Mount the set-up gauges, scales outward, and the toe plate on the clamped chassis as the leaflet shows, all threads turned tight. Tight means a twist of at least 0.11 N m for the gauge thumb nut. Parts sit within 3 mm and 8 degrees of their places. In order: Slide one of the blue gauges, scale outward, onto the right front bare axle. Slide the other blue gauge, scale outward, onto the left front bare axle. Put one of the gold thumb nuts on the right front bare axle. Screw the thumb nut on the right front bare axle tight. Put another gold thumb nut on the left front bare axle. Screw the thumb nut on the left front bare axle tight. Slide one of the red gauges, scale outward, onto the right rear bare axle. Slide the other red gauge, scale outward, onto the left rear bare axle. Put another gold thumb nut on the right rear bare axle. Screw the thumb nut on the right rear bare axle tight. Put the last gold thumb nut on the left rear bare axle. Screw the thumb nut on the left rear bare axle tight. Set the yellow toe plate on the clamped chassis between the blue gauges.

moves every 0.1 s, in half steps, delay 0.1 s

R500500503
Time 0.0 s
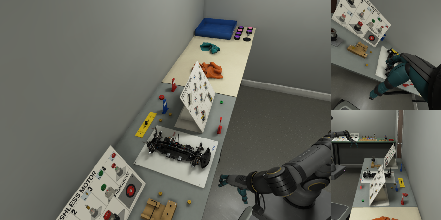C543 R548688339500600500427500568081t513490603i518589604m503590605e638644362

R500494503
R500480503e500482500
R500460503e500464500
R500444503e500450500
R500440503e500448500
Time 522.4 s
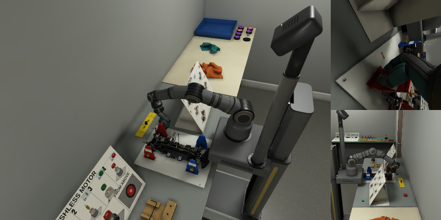C543 R480754478466588468590521462009t514521604i515550603m505536561e527668459

R507504481523500558500t500510499i498502501m500500499
R503502483512500530500t502518496i500495499m500500497
R500500487497500493500t502521493i501488496
R492496488482498458500t502520492i501486494m500500497
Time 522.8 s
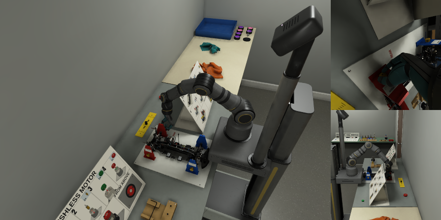C543 R481754478436575480576556467005t513526604i515549603m505537561e536653454

R489496490470498432500m500500497
R485496492465500421500t499516494i501486494
R484496490469500429500m500500497
R486498489477500447500m500500498
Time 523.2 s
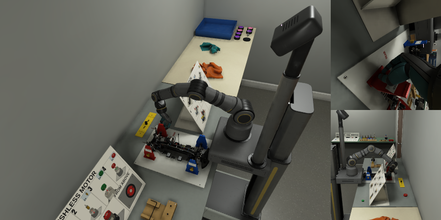C543 R481754478465588469590523462000t515531603i514548603m506537558e527667459

R491500486490500478500t499508496i501493497m500500501
R495500485500502509500t498496500i500504501m500499504
R500500482512500539500t498489501i499511502m500500504
R505500482521500559500t497487502i498513502m500501503
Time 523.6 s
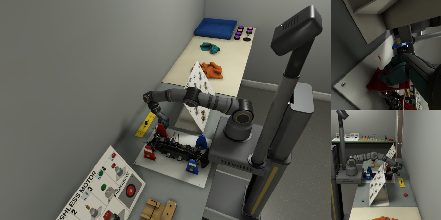C543 R480754478481591462592503461000t516530602i515548603m506536559e525676463

R507502481528500569500t496486502i497514502m500500503
R507504481529500570500t498502500i498505502
R507504492526500561500t500511498i500493499m500499500
R507502501517500541500t501513498i501489498m500500498
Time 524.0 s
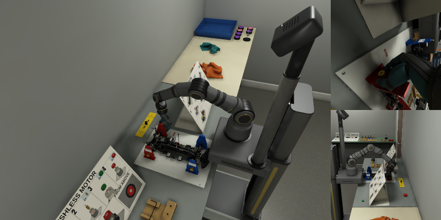C543 R480754476449582474584541464016t512519604i513559605m506537562e531659456

R504498503502500504500t500499501i500500501m500500501
R500496504487500468500t500503500i500498500m500500501
R494494505475500437500t502512497i502490497m500500499
R492496506467500421500t502521492i503481492m500500497
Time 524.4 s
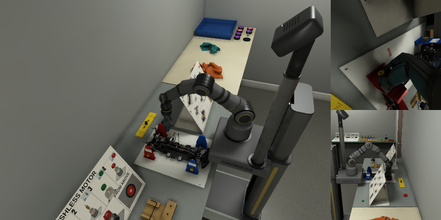C543 R480754476445580476582545465008t512525604i513553605m506536562e531659456

R489498505468500422500t503521492i503481492
R491500504475500437500t503518494i503483494m500500498
R496502502487500468500t501507498i501493498m499500500
R503502501499500498500t500499500i500501500m500500501
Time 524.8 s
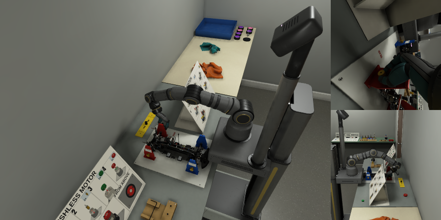C543 R479754476483590461592500461005t512527604i513552605m506536559e524682466

R508502498512500530500t501498500i500501500m500500502
R510502498519500551500t501498500i500502500e528388442
R512500497526500565500t501498500i500502500
R512500497530500572500t501499500i499500500m500500502
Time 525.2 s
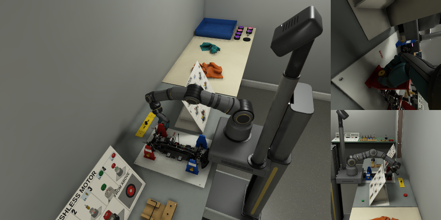C543 R480754476471589465591515461009t512524604i513554605m506536560e526671461

R512502497528500564500t501502500i500499500
R511502499523500549500t501511498i501491498m500500499
R505502502508500512500t502519494i503483494m500500497
R502498504491500476500t502521492i503481492
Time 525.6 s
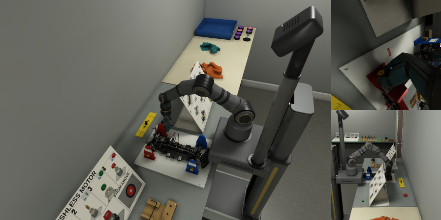C543 R480754476436574480576557468006t513526604i513553605m506536561e536653453

R495496504475500443500m500500497
R492496506469500424500t502521492i503482493m500500497
R490498507468500422500
R489500505472500431500m500500497
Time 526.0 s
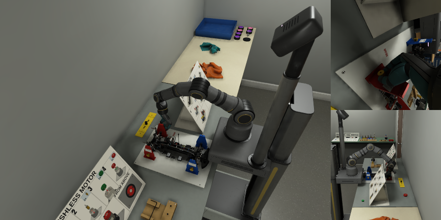C543 R480754476457586471588531463005t513527604i513551604m506536558e529663457

R493502503481500451500
R496502502490500474500
Rt503519493i504480492m500501498
hold
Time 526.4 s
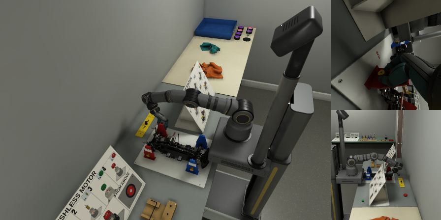C543 R479754476487590459592496462004t512528603i513552605m506536555e524685466

hold
hold
R504504503504500509500t501510497i496488496
R508506503509500520500t499500500i499500500
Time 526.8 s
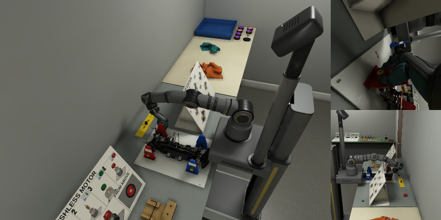C543 R479753476487590459592495461005t513527604i521552605m506537553e524685467

R512504501516500539500t500499500i500501500
R513504498524500555500t500499500i501501500
R514502496527500567500t501499500i501502500
R514502496531500570500t501502500i497499499m499499509
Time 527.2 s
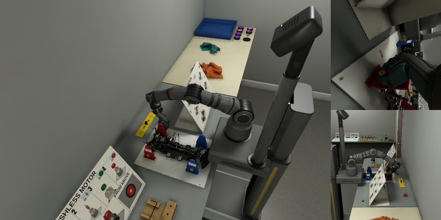C543 R480754476469589466591517461008t512525604i520554606m506537553e526670460

R513502498526500561500t501512497i494491497m500499507
R509502500520500543500t502520493i496483493m500500503
R505500502503500507500t502522492i500482492m500500497
R501498502488500470500t502522492i502482493
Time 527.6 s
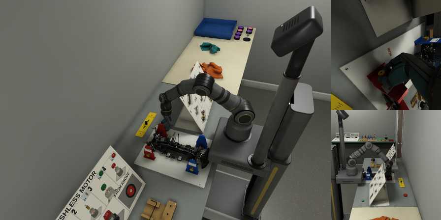C543 R480754476437575479577555467006t513526604i514552604m505536560e536653454

R495494504475500437500m500500497
R494496505467500421500m500500497
R492496506468500422500
R493498503474500435500t501520493i503484494
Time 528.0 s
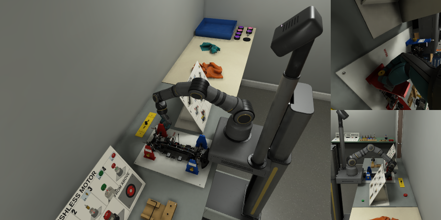C543 R480754476460587470588528463005t512526604i513552604m505536555e529664458

R496498502486500465500t501509498i502492498
R502500499498500496500t501500500i499500500m500500501
R505500497511500528500t501499500i499501500
R509500496519500551500t501499500i500502500e526388443
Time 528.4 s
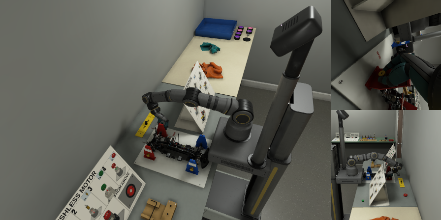C543 R480754477484590460592499461007t512525605i514552605m505536554e524681466

R512500497526500565500t500498500i500502500
R512500497530500572500t500501500m500500505
R513500498528500564500i500497501m500500507
R511502499523500549500i500497501
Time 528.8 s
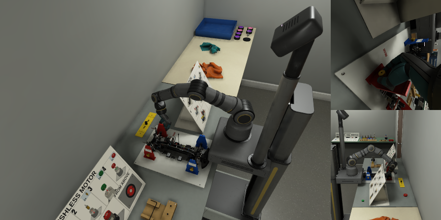C543 R480754476452583473585537464010t512523605i513555605m505536556e530661456

R507502501508500516500t500502500i500498500
R501498502493500481500t501511497i501493497m500501500
R495496504478500449500t502519494i502485494m500500497
R492496506469500426500t503523491i503482492
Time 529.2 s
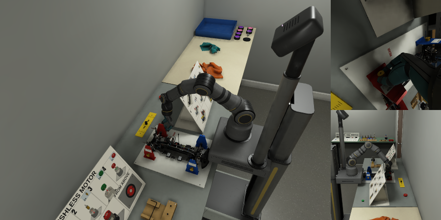C543 R480754476439576478578553467008t512524605i513552605m505536562e535654454

R490498507467500421500t502523491m500500497
R490500507471500430500t503523491i504481492m500500497
R495502504482500453500t502513496i502489496m500500499
R501504502495500485500t501500500i498497499m500500501
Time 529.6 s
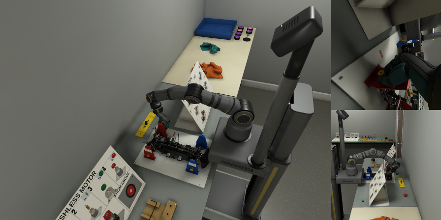C543 R479754476477590463592508461005t512527604i517552605m506537558e525675463

R504504500508500516500t500498500i493500499m500500502
R510502498516500543500t501498500i498501500
R512500497525500561500t501498500i499502500
R512500497529500570500t501498500i499502500
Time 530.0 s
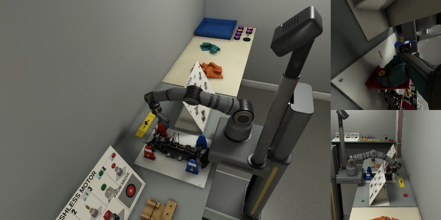C543 R480754476474590464592511461009t512524604i514553605m506537559e525674462

R512502497530500568500t501508499i500495499m500500503
R511504499524500555500t501517496i501487496m499500500
R507502501514500529500t502523492i503480492m500500497
R504500503498500492500m500500497
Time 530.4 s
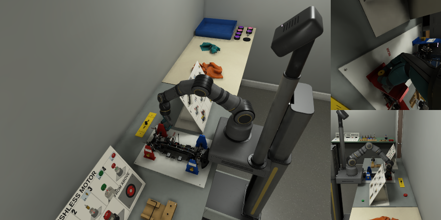C543 R480754476440577478578552467007t513525604i513552605m505536561e535654455

R498496505482502458500t503523491i503481492m500500497
R494496507471502430500m500500497
R493498508468500418500
R493500508471500425500t503521492m500500498
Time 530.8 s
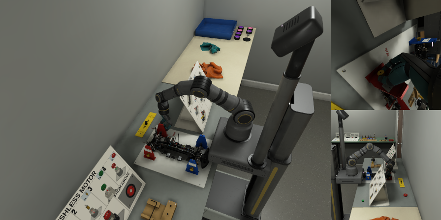C543 R480754476458586470588530462005t513527604i518552605m505537556e528666459

R494502507478500444500t502515495i499484494
R500502504491500476500t501504499i499496499m500500501
R505502502503500505500t500499500i499500500
R511502499514500535500t500498500i500501500
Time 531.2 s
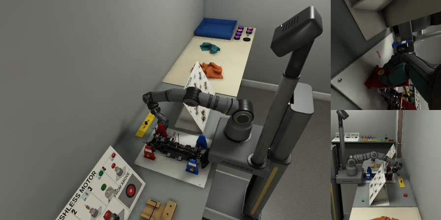C543 R479754476484590460592500461006t512527604i518553605m505537555e524681466

R513502498521500554500t501498500i501501500e533384443
R512502497527500567500t501498500i501502500
R512502497531500570500t501500500i496501500m500500507
R511502499528500560500i495498500
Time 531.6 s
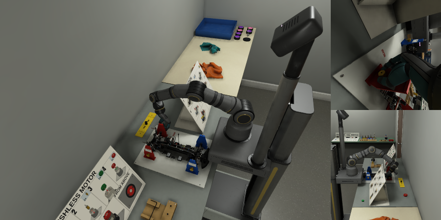C543 R480754476458586470588530462010t513523604i518554605m505537556e529664458

R510502502519500540500
R505500502503500501500t500501500i499500500
R499498503486500467500t501511498i501491497m500500499
R494496505475500437500t501519494i502484494m500500497
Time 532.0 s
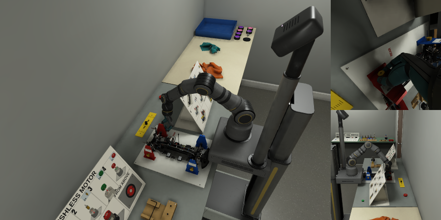C543 R480754476439576479578553467009t513524604i513553605m505536563e534655454

R490498507467500421500t502523491i503480491
R490500507468500422500m500500497
R491502504475500437500t502518493i503483493
R497502504486500467500t501507498i501493498m500500499
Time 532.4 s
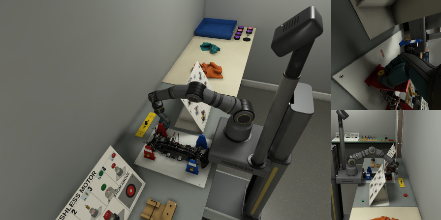C543 R480754476471589465591514461005t513527604i513552605m505537560e526672461

R502502499499500498500t500499500i500499500m500500502
R508502498511500528500t500498500i500501500m500500502
R512502497521500550500t500498500i500501500
R512502497526500565500t500498500i500502500
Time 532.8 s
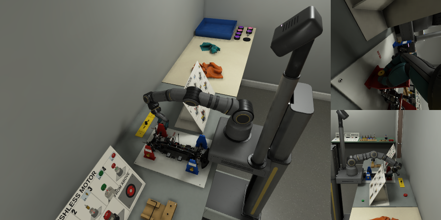C543 R480754476479590462592506461008t512525604i513553605m505537560e524677463

R512502497530500572500t501501500i500499500m500500502
R512502497528500564500t501510498i501491498m500500501
R511504499522500547500t502518495i503483494m500500498
R505502502508500512500t502521492i503480491
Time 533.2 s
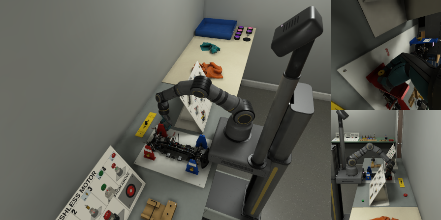C543 R480754476440577478579552467006t513526604i513552605m506537561e536653454

R502498504492500477500i503481492m500500497
R496496506476500445500t502521492m500500497
R493496508469500424500
R490498507467500421500m500500497
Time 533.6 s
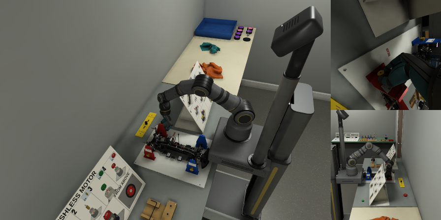C543 R480754476447581475583543465005t512526604i513551604m506537558e533657456

R489500505472500431500t503521492
R491502504481500451500
Rm500500498
hold
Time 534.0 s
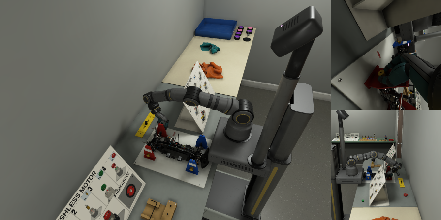C543 R479754476484590460592499461005t512527604i513552605m506537555e524682466

hold
Rm500501499
hold
R503502501501500506500t502510497i502490497
R505502502504500514500t500499500i500499500m500499501
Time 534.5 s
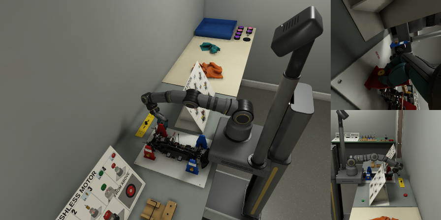C543 R479754476488590459592495461005t512527604i513552605m506538553e524685467

R509502500512500530500i500501500
R511502499520502546500t500499500i500501500
R512500497525500561500t500499500i500502500e539372437
R512500497529500570500t501498500i500502500
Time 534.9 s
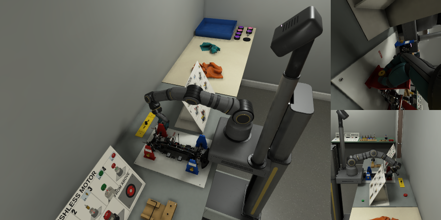C543 R480754476473590464591512461008t511524604i513554605m506537554e526673462

R512502497530500568500t501500500i500500501m499500508
R511504499526500554500t502509498i501491498m499500507
R507502501512500525500t502517495i502483494m500500503
R504498503496500486500t503522492i504479491m500500497
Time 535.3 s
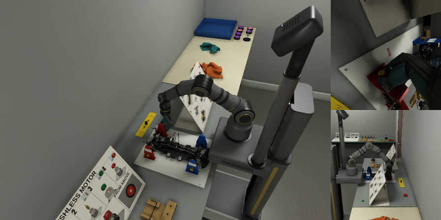C543 R480754476439576478578553467008t512525604i513553605m505536560e535654454

R498496505480500454500m500500497
R493496508470500428500m500500497
R490498507466500419500i493484493m500500497
R494500505471500425500t504518493i492489494
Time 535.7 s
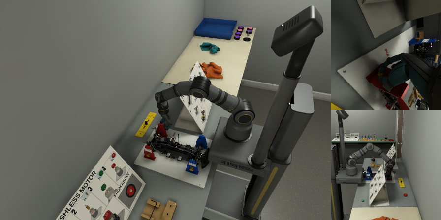C543 R480754476453584472586536463000t511528603i524546603m505536557e530661457

R496502500480500448500t503511496i495492496m500500499
R498500492491500480500t502503499i504496498m500500501
R504498489502500510500t502500500i508498500m500500502
R509500491515500537500t501499500i506500500
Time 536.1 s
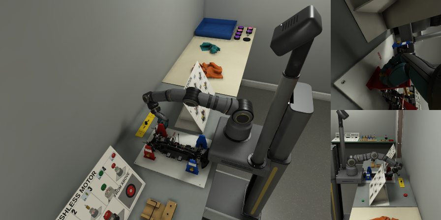C543 R479754478484590460592499461002t510528603i519548604m505536555e524682466

R512502492523500558500t501499500i504502500
R513502494528500569500t500499499
R514502496529500570500t502498501i498505501m500500506
R512502497525502559500i490507502
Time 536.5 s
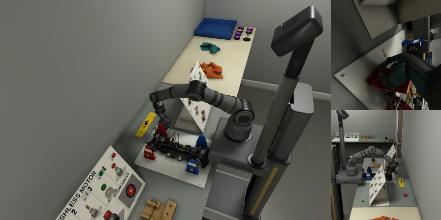C543 R480754476457585470588531463005t511525603i525548603m505536557e529663458

R508502498517502536500t501499501i488503501
R503500501501500497500t500502500i491505500
R497496504485500463500t501513497i497494497m500500498
R493496508474500435500t502522493i501485494m500500497
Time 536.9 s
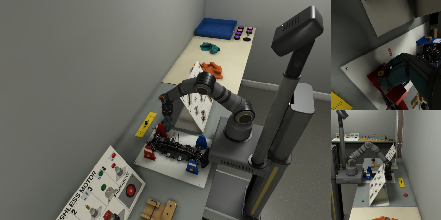C543 R480754476439576478578553467010t513524604i514555605m505536562e534655455

R490496507467500421500t503524491i503482493
R492500506470500423500t503522492m500500497
R494502505475500439500t502517494i502487495m500500498
R499504503488500470500t501506498i500495498m500500501
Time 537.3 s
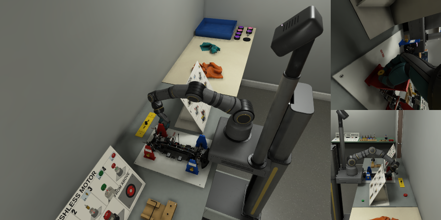C543 R479754476472589465591513461004t512528604i515553604m505536559e526672462

R504504500500500500500t500499500i499500500
R508502498513500532500t500498500i499501500
R512502497520500552500t500498500i499501500
R512502497527500567500t501498500i500502500e547372440
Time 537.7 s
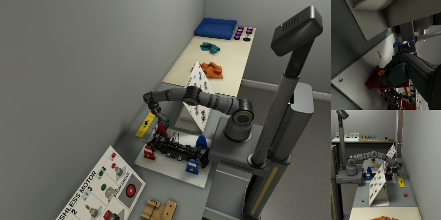C543 R479754476474590464592511461008t511525604i513554604m505536560e526671461

R514502496531500570500i499502501m500500502
R513502498527500562500i500500501
R510502502521500545500
R505500502505500511500t500499501i500496501
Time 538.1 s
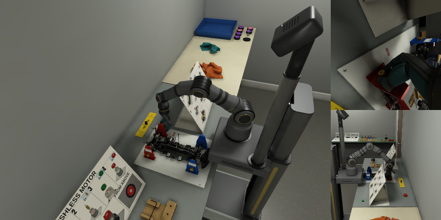C543 R480754476443578477580549466010t512524604i513556605m505536561e534656455

R500498504490500474500i500496500
R494496505476500440500t501502500i500498499
R490498507467500421500t502513497i502489497m500500499
R489498505470500421500t502521493i503482493m500500497
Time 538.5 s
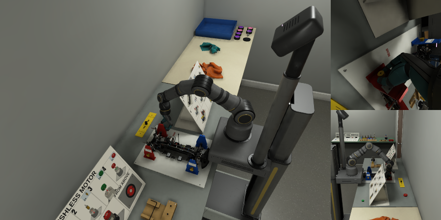C543 R480754476453584473586536464008t512524604i513553605m505536562e529664458

R491500504473500433500t502522492i503480492m500500498
Rt501510498i501490497m500499500
R501502502497500493500t500498500i500501500m500500502
R505502497509502524500t501498500i501502500
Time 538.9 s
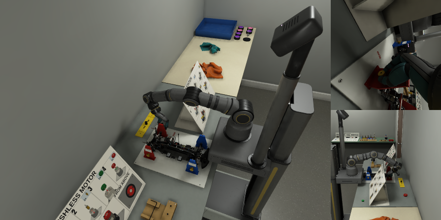C543 R480754477485591460592499461006t512526604i513552605m505536560e524681465

R509502496518500547500t501497500i500502500
R512500497525500563500t501497500i500502500
R512500497530500572500t500499500m500500501
R513502498529500566500t500501500i499500500
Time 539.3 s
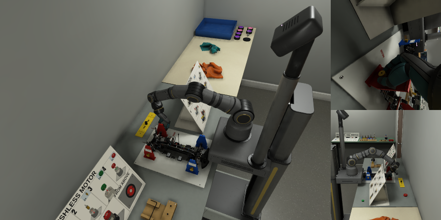C543 R480754476463588468589524462010t512523604i513554605m505536562e528667459

R511504499523500553500t501511498i501491498m500500499
R505502502510500522500t500503500i500498500m500501500
R501498502495500485500t500503500i500498500
R495496504480500448500t501511497i501490497m500500499
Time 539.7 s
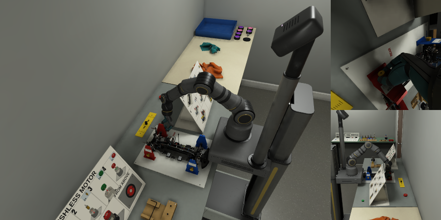C543 R480754476436574479576556468008t513524604i513553605m505537562e535653455

R492496506469500426500t502520493i503482493m500500497
R490498507467500421500t502521492i503481492
R489500505471500430500t503522492i504480492m500500497
R493502503481500449500t502513496i502487496m500500499
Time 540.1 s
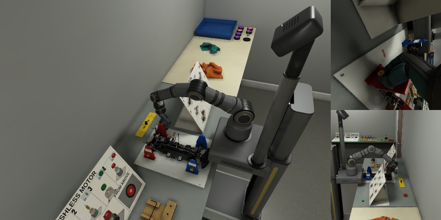C543 R480754476471589465591514462005t512527604i513551605m505537559e525674463

R499502503494500483500t500502500i500498500m500500501
R504502500504500514500t500499500i500501500
R510502498515502541500t500498500
R512502497523500558500t501498500i501501500e536378441
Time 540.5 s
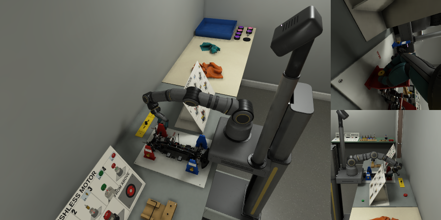C543 R479754477481590461592502461007t512526604i513553605m506537560e524679465

R512502497531500570500t501497500i501502500
R512502497530500568500t501507499i500494499m500500502
R510502498525502557500t502516496i502485495m500499500
R507502501515500533500t502523492i503478491m500500497
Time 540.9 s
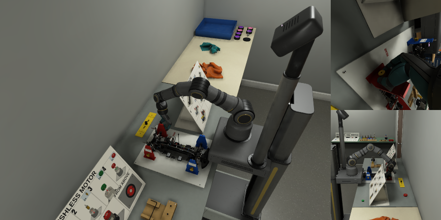C543 R480754476447581475583543465009t512524604i513554605m506537560e532658455

R504500503500500496500m500500497
R500496504484500461500t502522491i503480491m500500497
R494494507472500431500m500500497
R491496509466500419500
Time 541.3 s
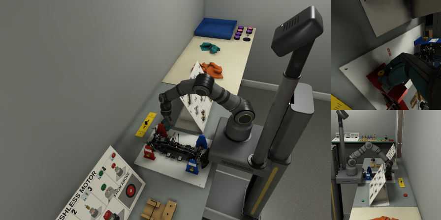C543 R480754476443579477581548466005t513526604i516552605m506537558e534655455

R490500507469500424500t503521492i494482492m500500498
R493502503476500440500i492487494m500500498
R499504498486500465500i493493497m500500498
R501502493492500484500t505514494m500501498
